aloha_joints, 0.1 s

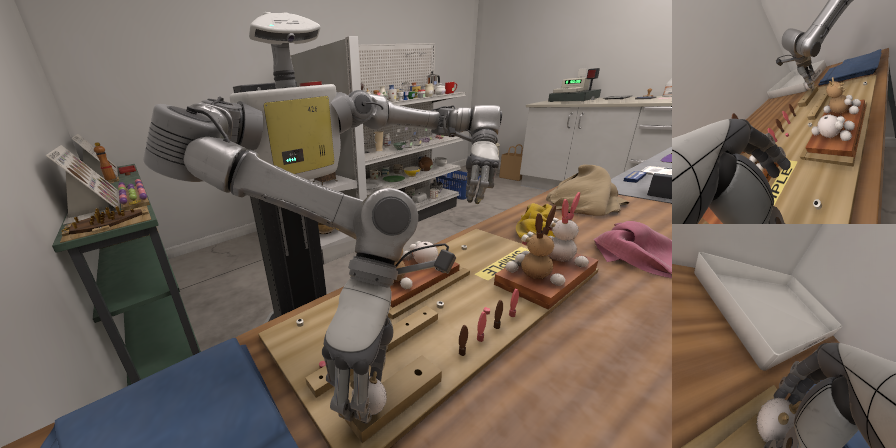R joints 84 43 -99 79 64 -83 125, 778 -281 65, 0 0 -100, 43 -90 0, 40, tips 14 21 134, 26 77 136, 7 77 136, -11 44 70. L joints 20 75 -19 130 85 -50 8, 532 274 145, 1 -26 -97, -71 68 -19, 64, tips 12 -11 134, 25 -91 135, 7 -91 135, -11 -43 71. Torso joints 677. Base. Camera 1024 -452 441, -79 47 -39, 55 83 -9
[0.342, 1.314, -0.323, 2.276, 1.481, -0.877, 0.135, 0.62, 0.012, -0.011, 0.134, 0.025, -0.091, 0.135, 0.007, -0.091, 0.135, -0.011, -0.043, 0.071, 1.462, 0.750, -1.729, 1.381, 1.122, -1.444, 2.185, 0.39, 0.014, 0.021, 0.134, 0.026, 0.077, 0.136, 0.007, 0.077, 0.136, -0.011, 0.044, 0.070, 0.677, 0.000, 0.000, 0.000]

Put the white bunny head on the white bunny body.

[0.341, 1.314, -0.323, 2.276, 1.481, -0.877, 0.135, 0.61, 0.012, -0.011, 0.134, 0.025, -0.091, 0.135, 0.007, -0.091, 0.136, -0.011, -0.043, 0.071, 1.477, 0.762, -1.719, 1.396, 1.132, -1.461, 2.178, 0.24, 0.014, 0.028, 0.133, 0.025, 0.074, 0.135, 0.007, 0.072, 0.135, -0.011, 0.044, 0.068, 0.677, 0.000, 0.000, 0.000]
